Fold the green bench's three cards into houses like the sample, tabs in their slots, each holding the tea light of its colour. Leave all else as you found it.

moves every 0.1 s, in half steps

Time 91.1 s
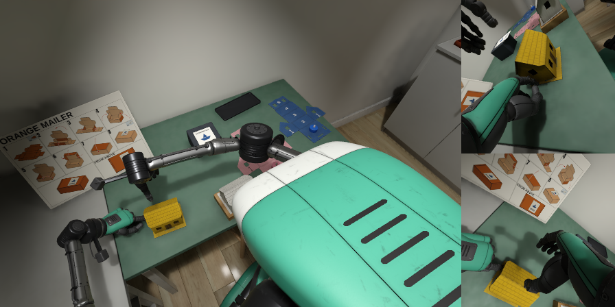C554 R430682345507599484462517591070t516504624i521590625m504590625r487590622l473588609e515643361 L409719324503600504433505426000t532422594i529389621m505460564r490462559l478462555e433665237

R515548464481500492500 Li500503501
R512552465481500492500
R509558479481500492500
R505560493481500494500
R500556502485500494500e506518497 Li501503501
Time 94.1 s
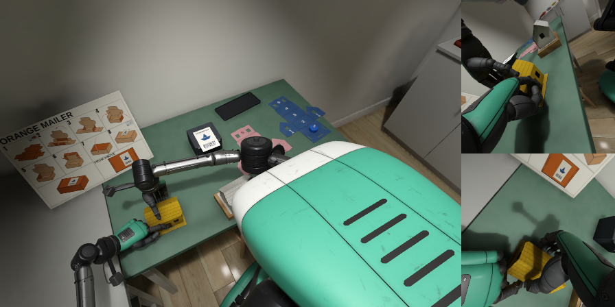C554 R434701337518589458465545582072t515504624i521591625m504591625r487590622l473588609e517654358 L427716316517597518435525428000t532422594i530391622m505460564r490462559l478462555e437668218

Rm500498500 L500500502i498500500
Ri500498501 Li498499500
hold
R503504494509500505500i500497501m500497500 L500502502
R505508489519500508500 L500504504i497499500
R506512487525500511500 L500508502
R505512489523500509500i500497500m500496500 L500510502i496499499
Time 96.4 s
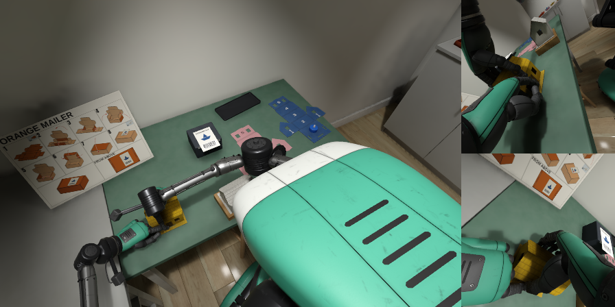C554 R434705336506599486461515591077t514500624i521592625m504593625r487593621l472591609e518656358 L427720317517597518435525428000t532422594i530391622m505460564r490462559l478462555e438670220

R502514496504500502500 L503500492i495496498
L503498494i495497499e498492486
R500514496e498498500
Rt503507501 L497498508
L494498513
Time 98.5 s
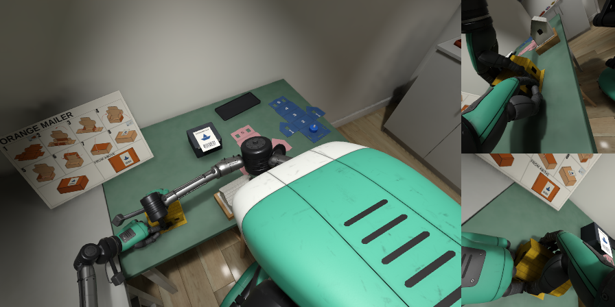C554 R434707336503600492460508591078t512500624i521593625m503593625r487594621l472592608e518655359 L426720316516597518435524428000t532422594i529391622m505460564r490462559l478462555e437669220

Rl499499500 L507498493i498493497
L502496498
L499494508
L496494516i500493497
R500508498 L496494516i500492497
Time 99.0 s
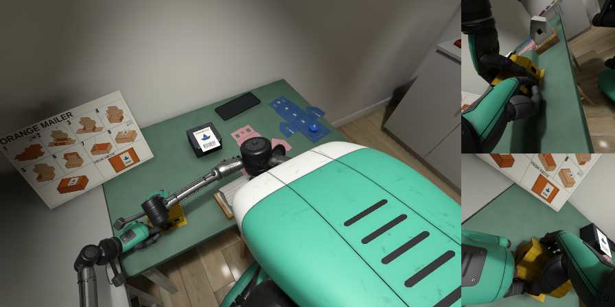C554 R434708336503600495460506591078t511499624i521592625m503593625r487593622l472591609e518656358 L426720316516597518435524428000t532422594i529392622m505460564r490462559l478462555e437669220

hold
hold
Li497490496
R499504496496502500500t504505501i500497501m500498500 L502496502i496490496
R498490502481502494500t501502500i500499500m500499500 L503492490
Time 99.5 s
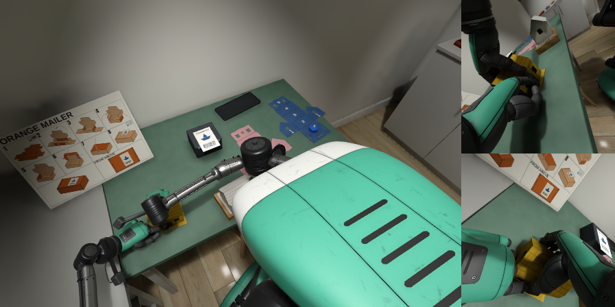C554 R434708336503600493460507591079t512499624i521593625m503593625r487593622l472591609e518656358 L426720316516597518435524428000t532422594i530391622m505460564r490462559l478462555e437669220

R495476507467502488500t500499500i500501500m500501500r500501500l500501500 L501486472i496490495
R495474511469502488500t500499500m500501500r500502500l500502499 L486480454i496492496
R495480511483500492500t499498500i500502500m500502500r500503500l500503499 L465476441i498498499
R495478511t499498500i500503500m500503500r500503500l500504499 L440472444i501505502
R495468511502500500500 L427470459i503508504
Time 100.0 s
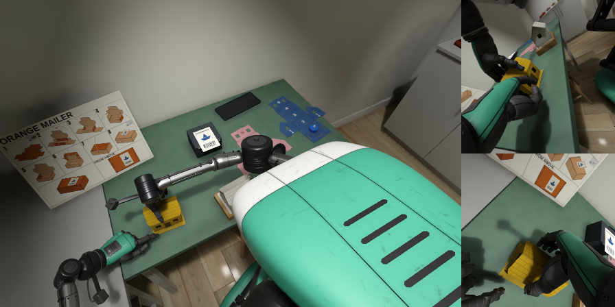C554 R433702338511597477462526589085t512496624i521596625m503596625r487596622l472592608e518654359 L418714305516597518436525427000t532422594i527385619m505460564r490462559l478462555e437666212

R502454502513502508500t501500500i500502500l500506498 L427472489
R507446491525500511500t502501500m501500500 L438476516
R510446483529500512500t503501500m501500500 L450480530e481490558
R508454485525500511500i500499500 L460482529i500501500
R505474491515500506500 L476490517
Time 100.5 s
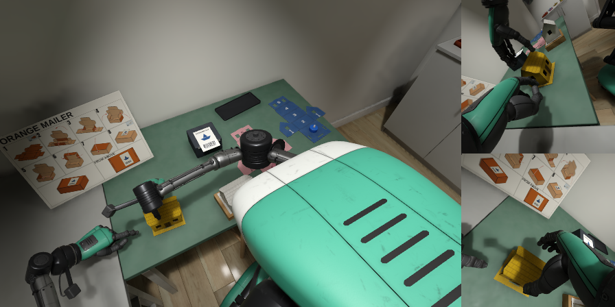C554 R434690336501600496461505592085t514497624i521597625m504596625r487597622l472597606e516649360 L404709309517597518436525427000t532422594i529390621m505460564r490462559l478462555e433663223

R502490496
hold
hold
R497490508498500500500t501507500i500493500m500495500r500495500l500498501 L505506523495500505500
R494480515496500500500l500494502 L510512546491502511500
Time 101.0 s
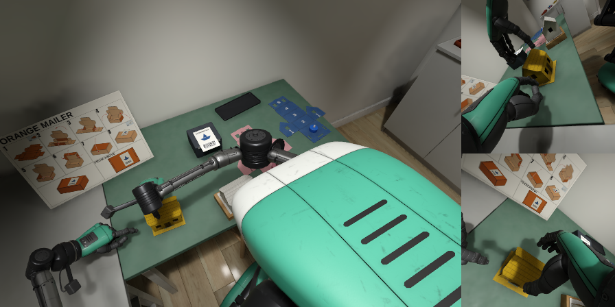C554 R434688337502600496461504592078t515500624i521592625m504594625r487594622l472596606e516648360 L404710312515598516435522427000t532422594i529390621m505460564r490462559l478462555e432663226

R493474523494502497500m500495500r500495500l500498501e499480506 L517516559486502512500
R491474525494502497500t500505501i500497501m500499500r500497500l500497501 L517516557486500512500
R491474525t500501500i500500501m500498500 L514516550488500513500
R491478521496500498500 L513514540491502511500
R491480523494500497500t500499500l500498501 L514512530491502509500
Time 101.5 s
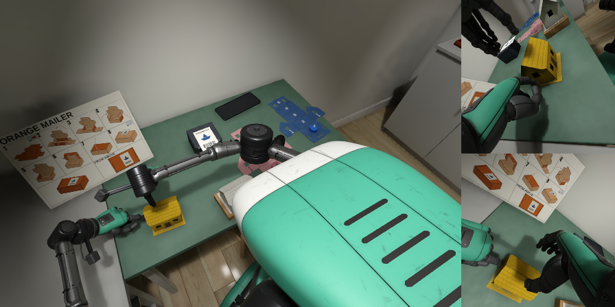C554 R432682343504600492462509592070t515505624i521590626m504590625r487590622l472592608e516644361 L407714324505600506433507427000t532422594i529390621m505460564r490462559l478462555e432663237

R491482523494500499500l500498501 L513510524493500507500
R491486523494502499500l500499501 L508514513
R491490521 L503518506
R492496519496500498500l500501500 L500520500
R492500517 L500520498
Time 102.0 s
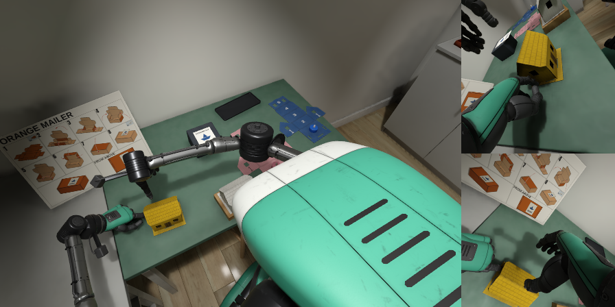C554 R430680348505599487462514592070t515504624i521590626m504590625r487590622l473590609e516642362 L408718326503600503433504426000t532422594i529390621m505460564r490462559l478462555e433664241

R497500512
hold
L502504500
hold
R500502496498500500500
R506518485492500497500
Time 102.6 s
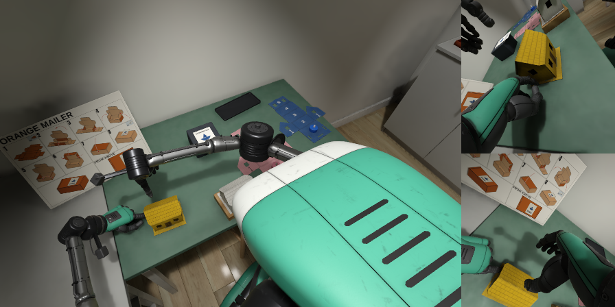C554 R429680349505599487462514592070t515504624i521590626m504590625r487590622l473591608e516642362 L409719326503600504433505426000t532422594i529389621m505460564r490462559l478462555e433664241

R512534469487500494500 Li500502501
R515548464483500492500
R514552467481500492500
R508560481479500491500e504526497 Li500502501
R503560492481500494500
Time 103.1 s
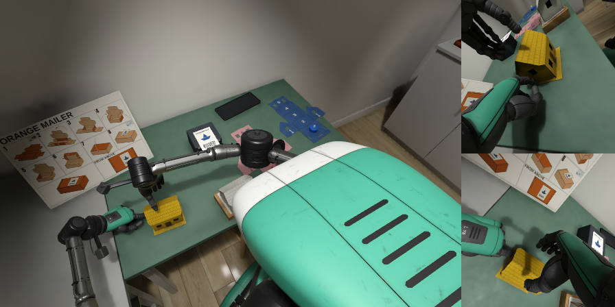C554 R432691341512595473464530588070t515504624i521590626m504590625r487590622l473591608e517649360 L409719326503600504433505426000t532422594i529389621m505460564r490462559l478462555e433664241

R500554502485500494500
R500546504490500497500 L499500494
R500532498498500500500 L497488473505500495500i500503501
R503520490506500503500 L496474447511500489500
R506510485512500503500 L500470421518500484500i500501500e500498415
